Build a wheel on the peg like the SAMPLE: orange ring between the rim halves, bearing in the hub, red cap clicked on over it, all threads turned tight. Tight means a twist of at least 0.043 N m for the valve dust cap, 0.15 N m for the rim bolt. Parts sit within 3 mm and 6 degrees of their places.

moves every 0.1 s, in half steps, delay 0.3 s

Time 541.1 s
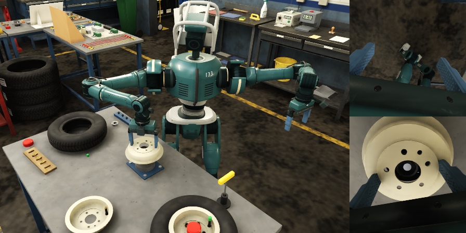C532 R467698508500600500599500486103e405644549 L637670511500600500416500445110e662634580

hold
R500496500
R498496501
R498500501
R498506501
R500508500
R500508500
R500506500
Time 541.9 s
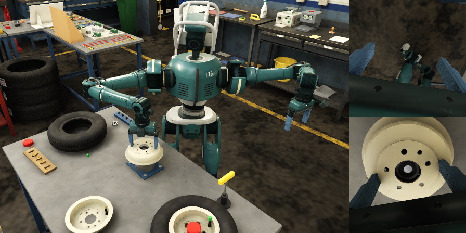C532 R467699508500600500599500486103e404644549 L637670511500600500416500445110e662634580

R500506500
R500506500
R500508500
R500508500
R500508500
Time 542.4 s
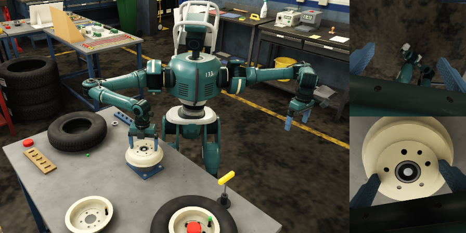C532 R467702508500600500599500486103e404645549 L637670511500600500416500445110e662634580

R501506502
R501506502
R500506500
R500508500
R502508499
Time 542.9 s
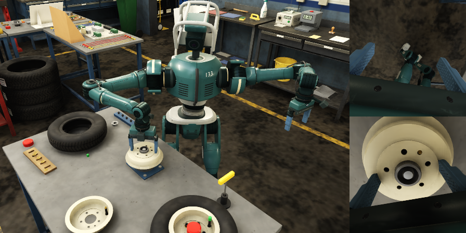C532 R467704508500600500599500486103e404646549 L637670511500600500416500445110e662634580

R502506499
R500504500
hold
hold
R500498500
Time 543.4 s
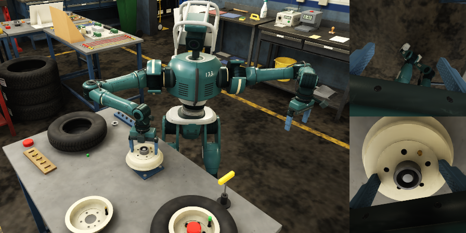C532 R467706508500600500599500486103e405647549 L637670511500600500416500445110e662634580

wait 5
R501500502500500500510
hold
hold
hold
R500490500
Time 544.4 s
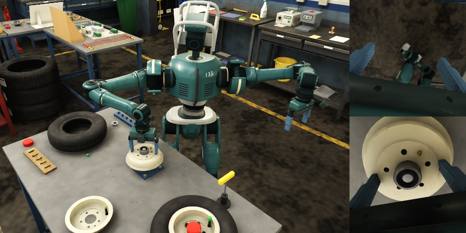C532 R467706508500600500599500486109e404647549 L638670511500600500416500445110e662634580

R500470500
R498460499500502500500
R493460498500504500500
R474466494500514500460
R445472487500530500460
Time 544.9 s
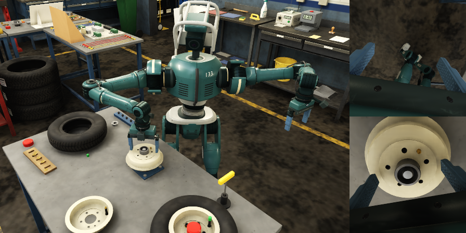C532 R467702508500600500599500486110e404646549 L638670511500600500416500445110e662634580

R423478481500540500460
R412482477500546500460
R423486481500542500460
R443490488500530500460
R467496492501516502460
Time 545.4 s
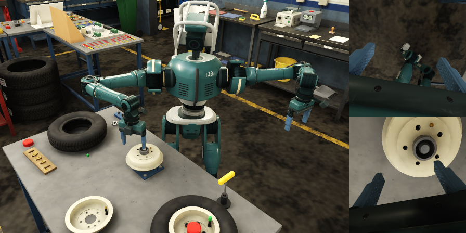C532 R454694504500600500593500462083e401644556 L637670511500600500416500445110e662634580

R487498497501506502460
R500500500500502500466
R502500499
hold
hold
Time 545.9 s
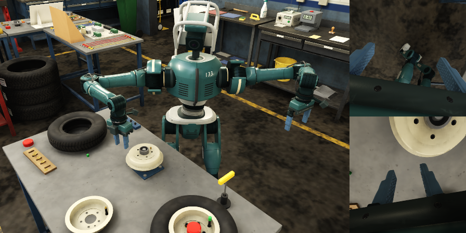C532 R443692502500600500583500445038e399645562 L638670511500600500416500445110e662634580

hold
B504502505
B514509517
B527518534
B536525546
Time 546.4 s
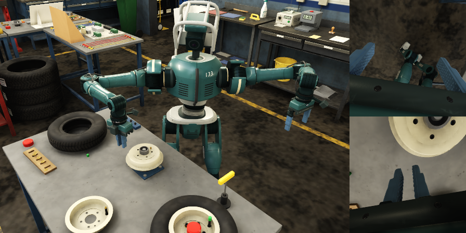C532 R443692502500600500583500445018e398645562 L638670511500600500416500445110e662634580

B539527549
B534524543
B523516529
R497500503498500501500 B510507513
B510504512
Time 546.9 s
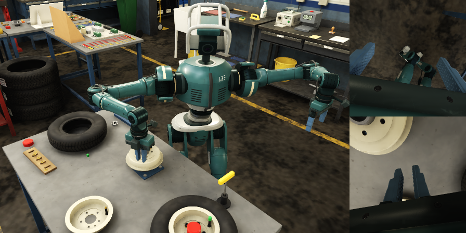C532 R471693475500600500590500457018e415645532 L662670512500600500425500434110e674634583

R495500503 B521509526
B536516542
B543519549
B542518547
B532514536
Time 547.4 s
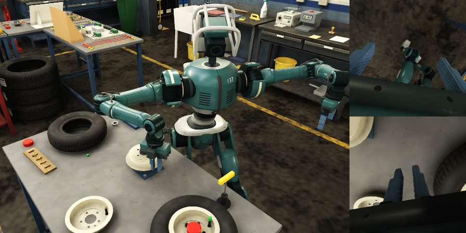C532 R487692460501600499594499465018e428645512 L674669514501600500431500427110e682634586

B517508520
hold
hold
hold
hold
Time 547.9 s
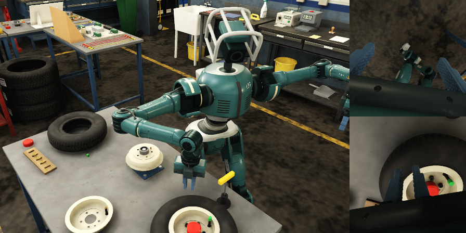C532 R516693439500600500598500478018e452645480 L695671517500600500441500419110e692634590

hold
hold
hold
hold
R499498498
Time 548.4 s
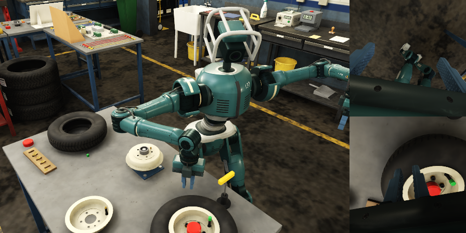C532 R515693440500600500597500478018e452645480 L694670517500600500441500419110e692634590

R495486495500504500500
R485474489500510500500
R461480471500526500500
R436496451500542500500
R416516437500554500500
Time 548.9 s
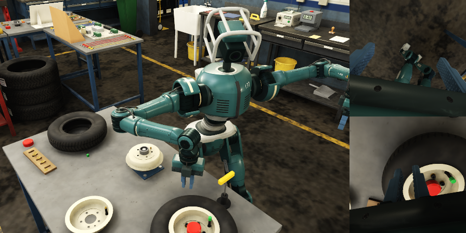C532 R514691439500600500597500476018e452645480 L694670517500600500441500419110e692634590

R405530430500560500500
R400536425501564502500
R400538425499564502500
R400538425498564501500
R400538425498564501500
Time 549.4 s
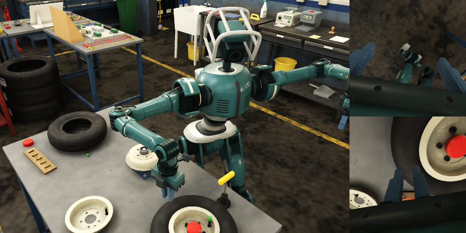C532 R494693424500600500576500435018e449645484 L694670517500600500441500419110e692634590

R402542426499564502500e526504466
R410548432499558502500e536504457
R430556444498546501500
R448564460499534502500
R471556476499518502500
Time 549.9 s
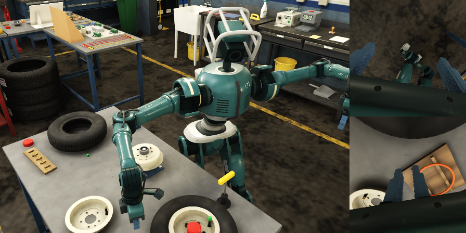C532 R467704404500600501526501404018e453647479 L694670517500600500441500419110e692634590

R489542490498508501500
R499522496498502501500
hold
hold
hold
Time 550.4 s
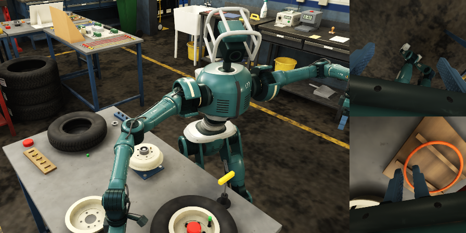C532 R458717397501600501504501400018e462652471 L694670517500600500441500419110e692634590

R489498505
R478496510
R474498511
R477504508498500501500
R487504505
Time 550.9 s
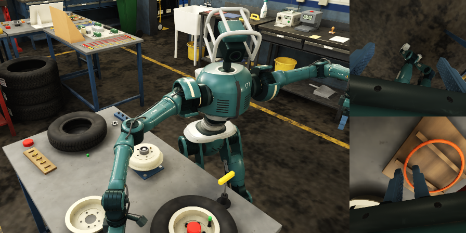C532 R456717397500600500505500400018e462652471 L694670517500600500441500419110e692634590

hold
hold
hold
R498512501502500499500
R498522501
R500524500
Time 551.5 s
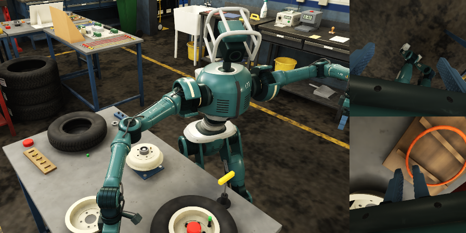C532 R452718399500600499505499400018e459652473 L694670517500600500441500419110e692634590

R500518500
R500510500
R500502500500500500482
hold
hold
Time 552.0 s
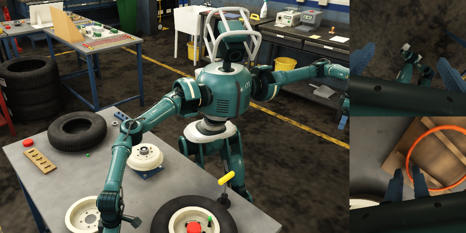C532 R452722399500600500505500400018e460654472 L694670517500600500441500419110e692634590

R500500500
R500496500
R502478499
R502454501500498500500
R509422510500490500500
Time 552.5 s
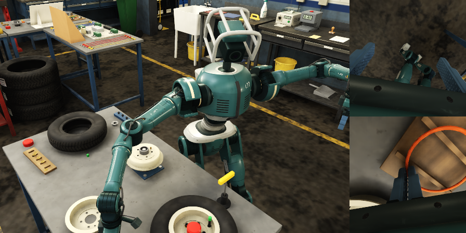C532 R452723399500600500505500400004e461654472 L694670517500600500441500419110e692634590

R520402522502480499500
R538412544502460499500
R556436564502440499500
R573458582501424498500
R585474598501410498500
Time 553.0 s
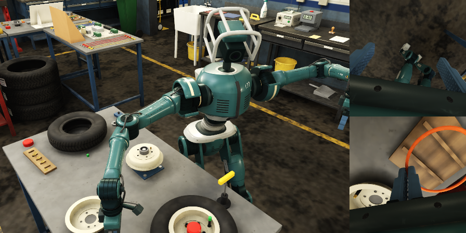C532 R454707401500600500512500401004e456648476 L694670517500600500441500419110e692634590

R591482604501404498500
R592484606504404499500
R582486594504414499500
R570488579503426497500
R550492559503446497500
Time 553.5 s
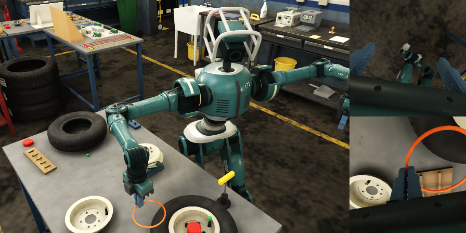C532 R474695424500600499576500435004e443646493 L694670517500600500441500419110e692634590

R535496540502464499500
R518500522502480499500
hold
hold
R502500499
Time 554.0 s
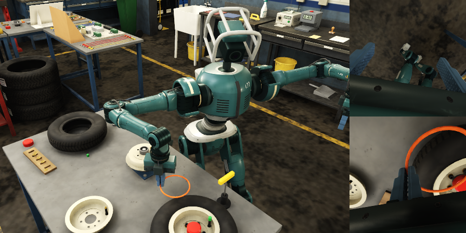C532 R490692443500600500599500489004e440646498 L694670517500600500441500419110e692634590

B496498493
B487495477
R496500501 B478492459
B473491449
B473491450
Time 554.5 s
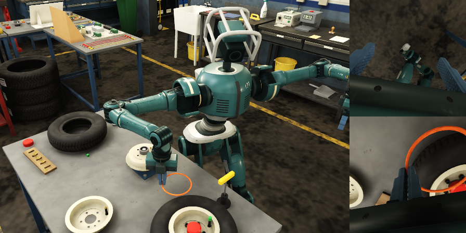C532 R490692444500600501600500491004e440646499 L693670516500600500440500420110e692634590

B479493462
B489496480
B494497488
B491494478
B482489461
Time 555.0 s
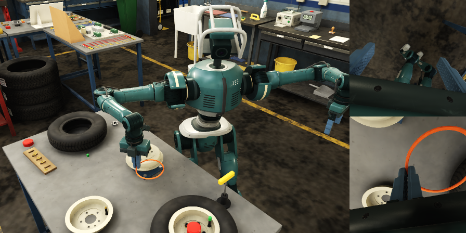C532 R463692468501600500597499475004e422646530 L675670506501600500428500430110e686634578

B475486450
B475486450
B480489460
B489494477
hold
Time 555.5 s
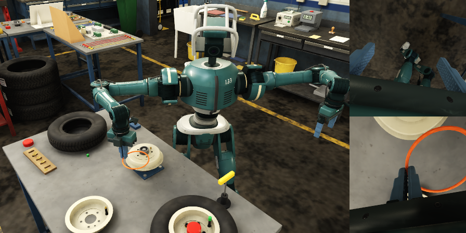C532 R445692485500600501593500464004e412646552 L661670499500600500421500439110e680634570

hold
hold
hold
hold
hold
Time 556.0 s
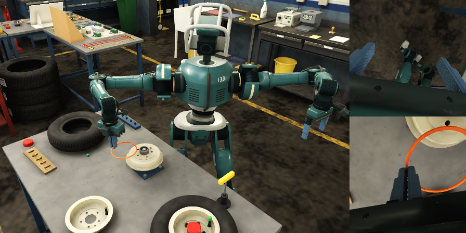C532 R435692498500600501590500457004e407646568 L650670495500600500416500445110e675634564

R502500501500498500500
R510502506500492500500
R522506513500482500500
R541512524500468500500
R556518533500456500500
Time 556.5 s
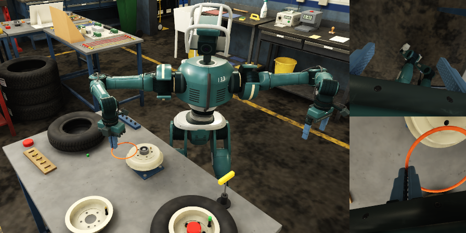C532 R435692498500600501591500458004e407646567 L651670495500600500416500445110e675634564

R557522535500452500500
R550522533499458498500
R537522522499470498500
R522518513500482500500
R510510506
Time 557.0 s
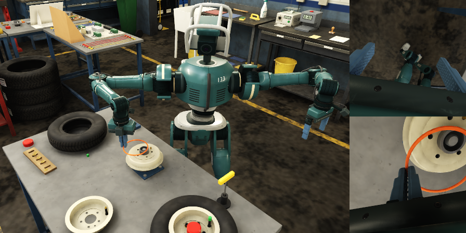C532 R446696505499600500599501488004e407646569 L650670496500600500416500445110e675634564

hold
R500500500
hold
R501500498
R506504492498500501500
R512506489496500501500
R508504492496500501500
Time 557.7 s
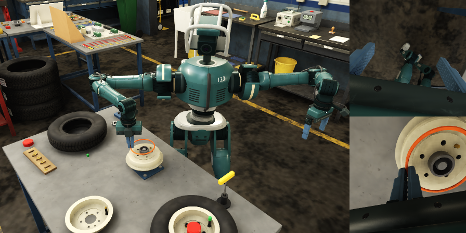C532 R452699509500600500600500503004e407646569 L650670496500600500416500445110e675634564

hold
hold
R501510502
R501518502
R499520502
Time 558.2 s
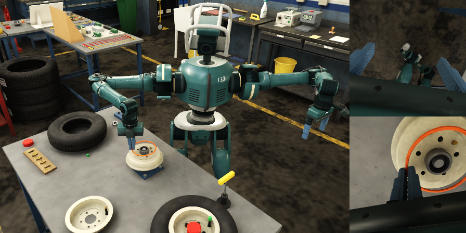C532 R453700507499600498600501503004e407646567 L650670495500600500416500445110e675634564

R500518500
R500514500
R500512500
R500508500
R500504500501500502510
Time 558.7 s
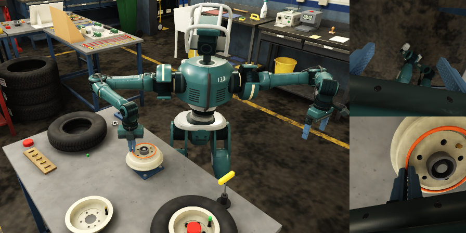C532 R453704507499600498600501503004e407647567 L650670496500600500416500445110e675634564

hold
hold
hold
R502498499
R502484499
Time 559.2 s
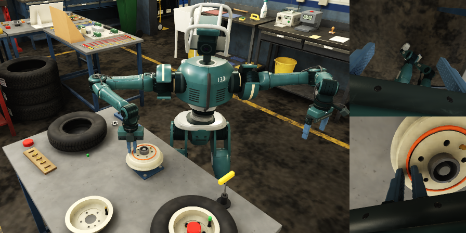C532 R453706507498600498600502503013e407647567 L650670496500600500416500445110e675634564

R498466501499502498500
R481458507499512498500
R459460517500526500540
R429470529500548500540
R402484538499566498540e503500592
R387494544499576498540e512504596
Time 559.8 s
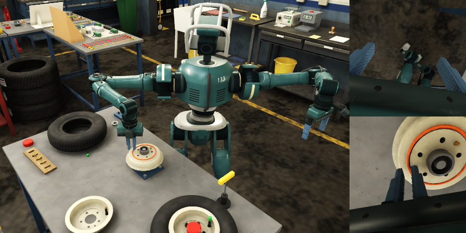C532 R452700508499600498600501500014e407646569 L651670495500600500416500445110e675634564

R382498547500580500540
R379500550502582499540
R379500550502582499540
R376500549500582500537e517502549
R378500548500582500500e513506534
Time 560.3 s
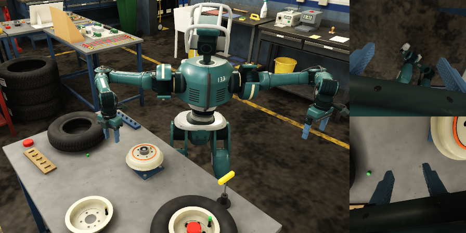C532 R426695518499600498582500442055e409646592 L650670496500600500416500445110e675634564

R378500548500582500500e510500522
R378500548501582502500e505496511
R378500548501582502500e500500500
R378500548502582501500e494498485
R382502545502578501500e489496472
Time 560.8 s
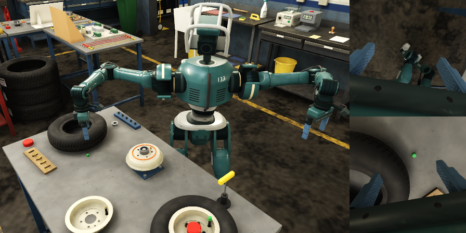C532 R392695532500600499517499401100e413645604 L650670496500600500416500445110e675634564

R385502544501576502500e487496466
R402506538501566502500e486498460
R421514529501552502500e488504462
R449520517501534502500
R471522508501518502500
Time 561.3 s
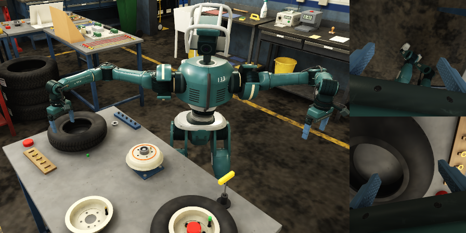C532 R360696545500600500444500417101e412645599 L650670495500600500416500445110e675634564

R488516501501506502500
hold
hold
hold
hold
